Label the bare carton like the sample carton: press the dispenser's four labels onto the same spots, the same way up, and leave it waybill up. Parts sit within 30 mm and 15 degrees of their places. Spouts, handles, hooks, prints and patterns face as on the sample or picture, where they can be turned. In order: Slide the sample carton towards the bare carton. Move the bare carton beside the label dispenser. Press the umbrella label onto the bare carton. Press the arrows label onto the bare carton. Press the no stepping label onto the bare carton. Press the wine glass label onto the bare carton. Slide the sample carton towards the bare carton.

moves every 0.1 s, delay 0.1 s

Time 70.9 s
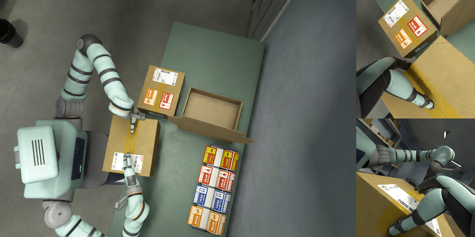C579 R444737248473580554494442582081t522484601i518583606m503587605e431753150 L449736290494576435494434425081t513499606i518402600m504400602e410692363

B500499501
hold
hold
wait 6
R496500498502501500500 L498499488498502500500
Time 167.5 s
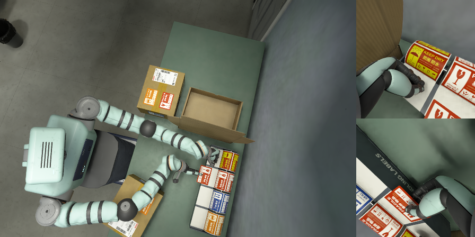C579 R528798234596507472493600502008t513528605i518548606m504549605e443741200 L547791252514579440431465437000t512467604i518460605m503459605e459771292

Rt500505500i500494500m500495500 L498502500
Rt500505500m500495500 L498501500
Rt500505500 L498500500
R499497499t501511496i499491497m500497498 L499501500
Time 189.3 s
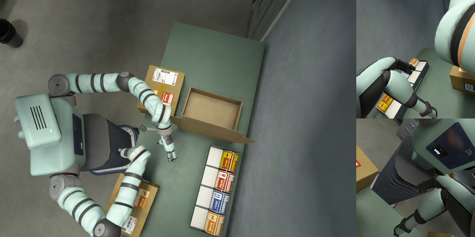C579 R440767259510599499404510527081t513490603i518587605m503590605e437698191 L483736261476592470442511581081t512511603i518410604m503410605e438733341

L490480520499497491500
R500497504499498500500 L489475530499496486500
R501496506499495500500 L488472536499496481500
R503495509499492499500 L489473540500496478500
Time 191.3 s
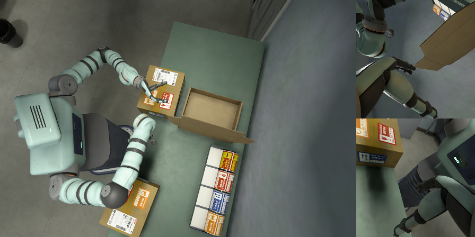C579 R454764278525597502409524466081t513490603i518587605m503590605e443694222 L484737331599489505498520598081t512511603i518410604m503410605e392774399

R504500511500491496500 L507517521525502474500
R504499511500491496500 L507515521525503475500
R504499511500492496500 L506513520526504477500
R503500511500492496500 L506511519527505478500
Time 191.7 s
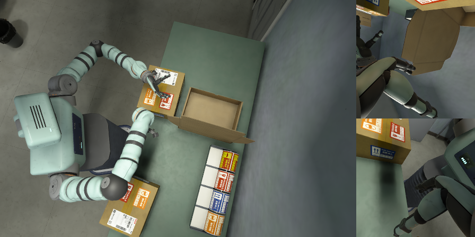C579 R456764284530595506416529454081t513490603i518587605m503590605e442694229 L487745341587452490501481598081t512511603i518410604m503410605e385769404

R503500512501492496500 L506508519527505479500
R503500512501492496500 L506506519528506480500
R503500512501492496500 L505504518529507481500
R502500513501492496500 L504502517530508483500
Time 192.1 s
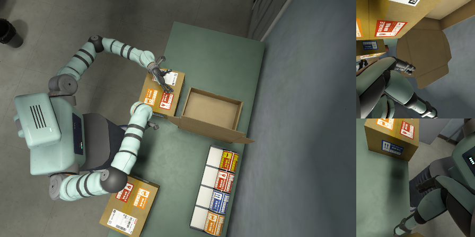C579 R458764290534593510424534444081t513490603i518587605m503590605e441694235 L489750350566437459496442581081t512511603i518410604m503410605e387761406

R502500514501492496500 L503500517530509484500
R502501514501492496500 L502498516530510486500
R502502514501492496500 L502498515531511487500
R502502514502492495500 L501497515532512489500
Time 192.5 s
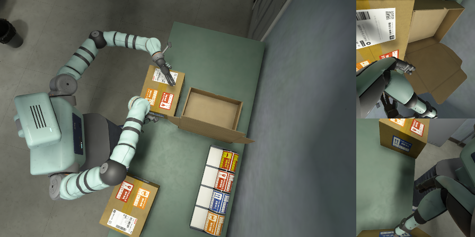C579 R460765297538591515434538436081t513490603i518587605m503590605e440694241 L490751357544451424487414548081t512511603i518410604m503410605e393751406

R502502514502492495500 L500496514532512491500
R503502515502492496500 L499497513532512493500
R503503516503492496500 L498498512533513496500
R504505516503492496500 L497500513533513499500
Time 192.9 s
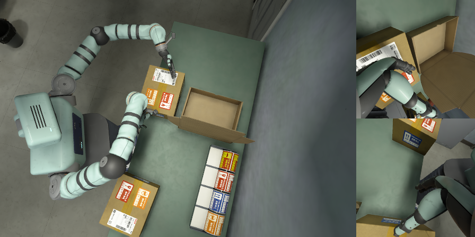C579 R462767304541588522445544429081t513490603i518587605m503590605e439696246 L490752364522489403479402506081t512511603i518411604m503410605e399739404

R505506516503492495500 L495503512533513501500
R506508516504491495500 L493509512534513503500
R507510516504491495500 L492515513534512505500
R508512515505492496500 L491523514531510508500
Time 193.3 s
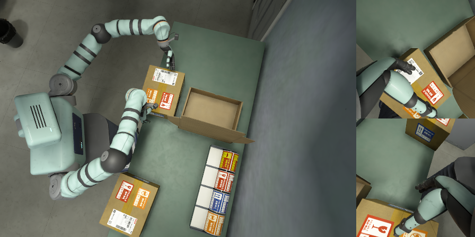C579 R464770312543584532458550425081t513490603i518587605m503590605e439698251 L487756371502539408477410462081t512511603i518411604m503410605e406727399

R509512514505492496500 L490528513528507509500
R508509510504494497500 L491526510521505507500
R505506505503497498500 L493520506513503505500
R501503501 L496510502507501503500
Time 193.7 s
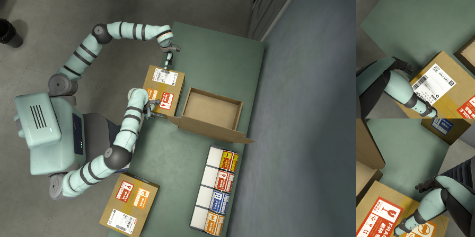C579 R469775319544580542469557424081t513490603i518587605m503590605e440703254 L483769378486571431480430432081t512511603i518411604m503410605e409722395

hold
R499498499
hold
hold
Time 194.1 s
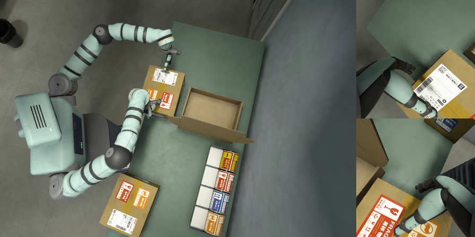C579 R469777320544579543470558424081t513490603i518587605m503590605e441704254 L483772379483574435482433428081t512511603i518411604m503410605e410722395

R499498498500499500500
hold
L499498497
L499498496
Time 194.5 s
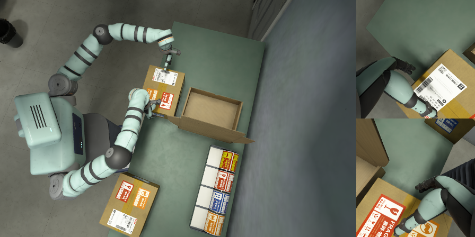C579 R469776320543579544471558424081t513490603i518587605m503590605e441704253 L483772379483574435482433428081t512511603i518411604m503410605e410722395

hold
R499499499
hold
hold
hold
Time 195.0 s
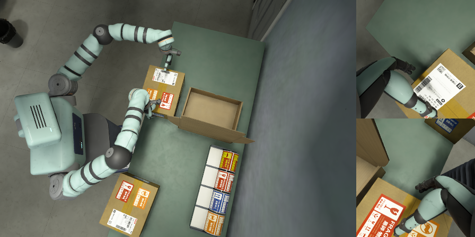C579 R469776320543579544471558424081t513490603i518587605m503590605e441704254 L483772378483574435482433428081t512511603i518411604m503410605e410722394

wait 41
R499503499 L498507496
R499507500 L497515492
R500508504 L496516490
R501507507 L496513489
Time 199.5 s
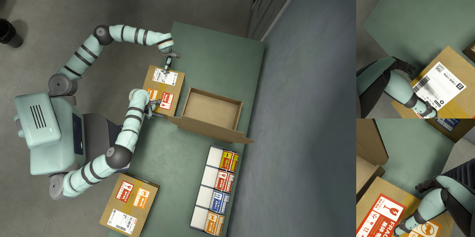C579 R469779321543579544471558424081t513490603i518587605m503590605e441705254 L482776376483574435482433428081t512511603i518411604m503410605e410724395

R502504509 L496508488
R502501510 L495503488
R501499509 L495500488
R500498508 L495499487i500502501m501502501
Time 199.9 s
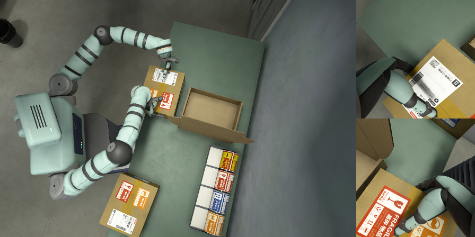C579 R470781325543579543470558424081t513490603i518589604m504593604e440709259 L481780372484575436481434427081t512511603i518408603m503407604e409726396

R495499506501500499500m499495501 L490500489m501505502
R488499503m498493502 L484500491i500507503m500508503
R478499499502499500500i498497501m497491502 L474500491498499501500i499509504m499511503
R471498494502498500500i497496502m497489503 L467500487497498501500i498511504m499513503
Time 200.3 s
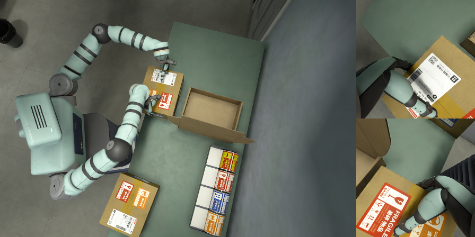C579 R468781326543579543471557423081t513490603i520592603m506596603e439709261 L477780370484576437481435426081t512511603i519404601m505402603e407725398

R476498484502497499500m497488503 L469499477497497501500i498512504m499514503
R485498473502496500500i497494502m497487503 L475499467498496502500i498513504m499515503e495499503
R491499466502496500500m497485503 L481500460498496502500i499514505m499516503e501497499
R494499463501496500500i498493503m498483503 L484499457497496502500i499515505m499517503e505500497
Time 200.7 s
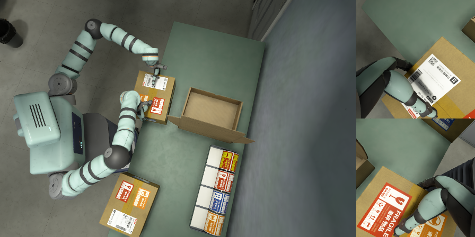C579 R458781317541579545475557422081t513490603i517593603m503597603e441703253 L466780362488576436485435425081t512511603i518406602m503404603e399724402

R495499464501495500500i499492503m499482503 L484499457497495501500i499516505m500518503
R495499466502494500500i499491503m499481503 L483499458497494501500i499516505m500518503
R496499468502493500500i500492503m499481503 L482499459497493501500i500517505m501519503
R499499469502492500500i500491503m499480503e501493470 L482499460497492501500i500518505m501520503
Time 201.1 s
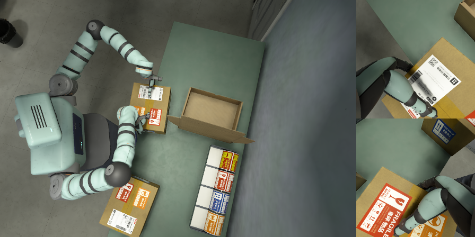C579 R456781300537579548482557420081t513490603i517591603m503595604e443698238 L460780346494576435492435425081t512511603i517407603m503406604e401723401

R503498472502489500500m499479503e500495471 L482499462497490501500m501520503
R506498475502487500500m499478503 L483499464497488501500i499518505m500521503
R508499478502486500500i499490503m499477503 L483499466497486501500i499518505
R510499481502484500500m499476503 L483499467497485500500i499519505m500521502
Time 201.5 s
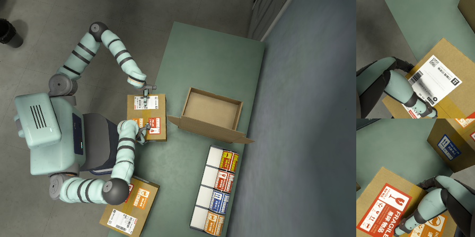C579 R458781287528580553495557418081t513490603i518591603m503595604e443695224 L454780333505576435505435424081t512511603i518409603m503407605e404724399

R510498484503483500500i499490503m499475502 L483499467497484500500m500521502
R511498485503483499500i499489503m499474502 L484498467497484500500
R512498487503483499500m499473502 L486498466497484500500m501521501
R512499488502483500500m499472502 L489498466497483499500i500517504
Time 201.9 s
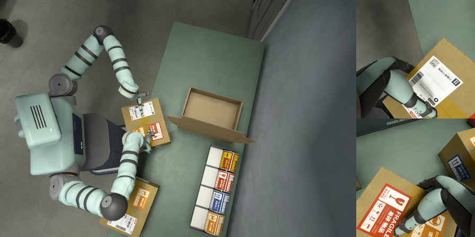C579 R463781278514580559516557419081t513490603i518591604m504595604e442695211 L447780322520576438524435428081t512511603i517411604m503410605e409726396

R513498490502483501500i499488504m499471502 L492498466498483499500
R513498492503483501500m499470502 L493498467497484499500
R514499493503483500500m499469502 L496498467497484498500m500520501
R514498495502483500500 L498498467497483498500
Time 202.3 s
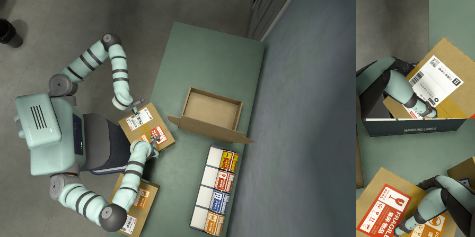C579 R470781272498580560536557426081t513490603i518589604m504593604e441698202 L443780310535576446542435436081t512511603i518411604m504410605e418728388

R514498497502483501500i499489503m499469501 L500498467497483498500
R515498498502483501500 L503497467497483498500
R515498499502483501500 L505497467497483498500
R514498499502483501500m498469500 L507498468498483497500
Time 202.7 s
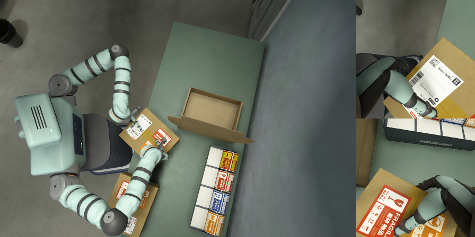C579 R479781269483580557554556438081t513490603i518588605m504592605e442701198 L442780298548577457557436449081t512511603i518411604m503410605e427730376

R513498500502483502500i499491503m498469500 L508498469498484497500
R513499501502484502500m498469499 L509498469497484497500
R513499502502484501500i499492502m499469499 L511497469497483497500
R512499502501484502500m499469499 L513497470498484497500
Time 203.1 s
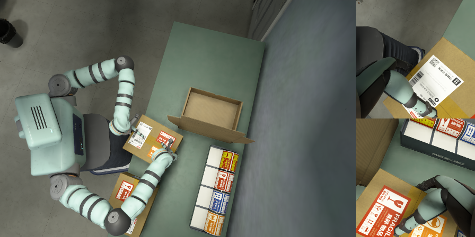C579 R487781267468580552568557454081t513490603i518586605m503590605e444705197 L445780286557577471568436465081t512511603i518411604m503410605e434732362

R511498502501485502500i499494502 L516498471498484496500
R511498503501485502500i499496501 L517498473498484496500
R510499504501486502500m499471499 L518497474498485496500
R510499504501486502500i500496501 L520498475498486496500
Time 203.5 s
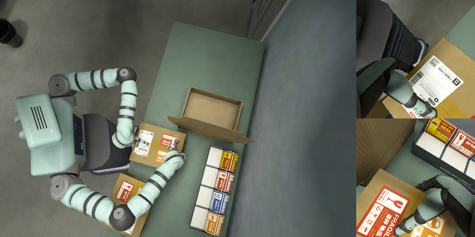C579 R496781266457580543577557471081t513490603i517586605m503589605e447709200 L449780275563577485574436481081t512511603i518411604m503410605e437732348

R509499503501486502500i500497501 L520498476499486496500
R508499504500488502500i500497501 L520498478499487496500
R503499504500491503500i500497501 L517498484498490496500
R499499503500495503500i500498501 L513497491499493496500i499517504
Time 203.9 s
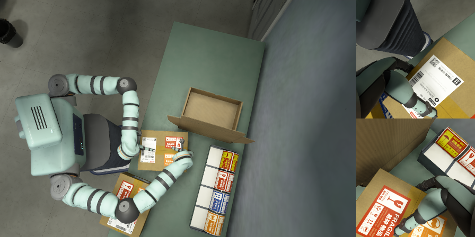C579 R503781266450580533581557487081t513490603i518587605m503589605e450714205 L456781266564576498576435496081t512511603i518411604m503410605e438732335

R495499503500498502500 L509497496
Ri500499500 L507498500
hold
hold
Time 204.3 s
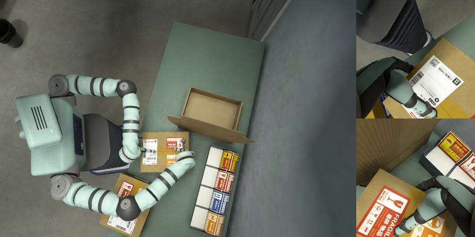C579 R504781266449580531582556491081t513490603i518587605m503590605e451715207 L457780264565576500576435499081t512511603i517411604m503411605e437732332

Ri500501500m499471500
Li500516504
hold
Ri500501500
Lm501518500
Rm500469499 Li500515503
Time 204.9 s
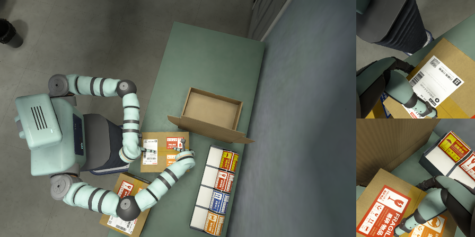C579 R504781266449580531582556491081t513490603i518589604m503591605e450715207 L457780264565576500576435499081t512511603i518412605m504412605e437732332

hold
Li500514503
Li499513503m500515501
Rm498468499 Li499512502
Rm498467498 Lm500514501
Li500511502
Lm501513501
Rm499467498 Li500510502
hold
Ri499500500m499466498 Li500509502m500512502
Li500509502
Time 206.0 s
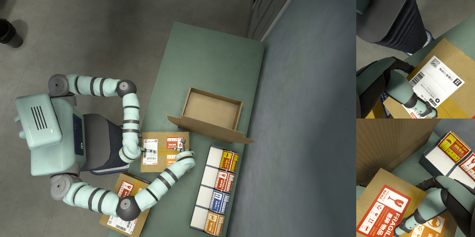C579 R504781266449580531582556491081t513490603i518589604m503591605e450715207 L457780264565576500576435499081t512511603i518413605m504412605e437732332

Li500509502m500512502
Li500509502
Rm500466498 Li500509502
Ri500499500 Li500508501
Ri501499500 Lm500513501
Rm499466498 Li500507501
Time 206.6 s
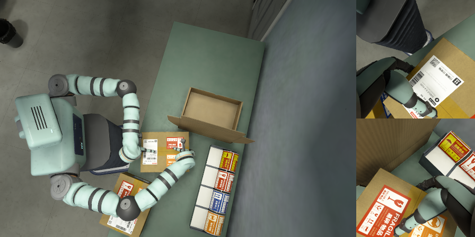C579 R504781266449580531582556491081t513490603i517589604m504590605e450715207 L457780264565576500576435499081t512511603i518411604m504411606e437732332

hold
Li499507501
Li499506501
Ri500501500 Li500506501
Rm499466499 Li500506501
Li500505501
Ri500499500 Li500505501
Rm499467499 Li500505501
Li500505501
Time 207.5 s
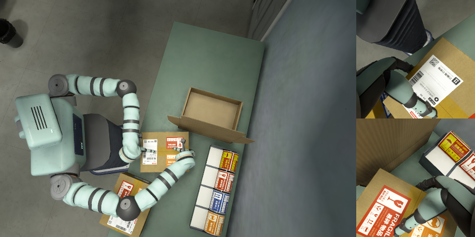C579 R504781266449580531582556491081t513490603i518589604m504590605e450715207 L457780264565576500576435499081t512511603i518410604m503409605e437732332

Li500505501
Li500505501
Li500505501
Li500505501m500515502
Li501504501
Lm501516502
Li501504501
Li500504501
R497499502 L500498501i500504501
R504499502m499468499 L493498501i500504501m500517502
R509496502 L489496502i500503500e500504502
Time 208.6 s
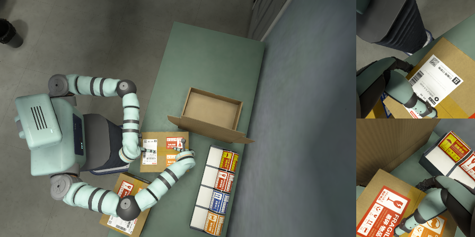C579 R504781266448580531582557491081t513490603i518589604m503586606e451716208 L457780264565576500576435499081t512511603i518410604m504410605e437732332

R511491501m499480498 L486491502i500501500
R507480500m500488499 L488480502m500510500
R501468497m500496500 L493468504i500496499m499503500
R490459488m500502500 L501463511m499495499
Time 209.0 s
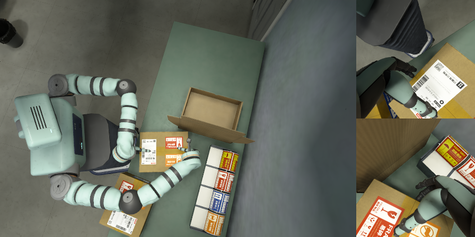C579 R510777266447579532581558490074t513490603i518589604m502563605e452717213 L452776264567574500574433500078t512511603i518416606m504424607e437731332

R477457477m501520501 L510465518m500488499
R472462471m501523501 L513469522i500498499m500488499
R474470471m501521499e480479470 L510475522500500500500
R483482480e487487483 L506484516m500496499
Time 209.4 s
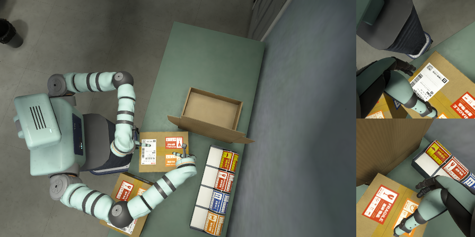C579 R502760257448579532581558490081t513490603i518589604m503578607e445706201 L455761271567574500574433500081t512511603i518412605m503414606e436721339

R493493493m500506499 L502493508
Lm500499500
hold
hold
